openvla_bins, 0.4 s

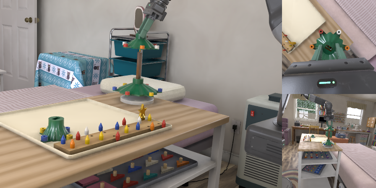R 2 -224 1432, -48 87 11, -21 -23 95, 40. Base. Camera 1158, 6 -97 -22

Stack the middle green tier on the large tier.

127 151 133 128 128 128 84 128 128 128
